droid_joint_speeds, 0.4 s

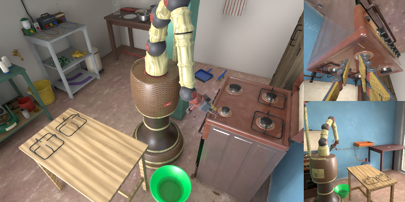R joints 7 24 23 114 -110 -47 27, 504 135 883, 7 69 -72, -99 11 1, 24. Torso joints 206. Base. Camera 1055 -500 1658, -69 30 -66, 44 90 -4

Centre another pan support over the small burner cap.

[0.55, -0.12, 0.09, 0.17, 0.13, 0.07, -0.16, 0.82, 0.000, 0.000, 0.000, 0.000]
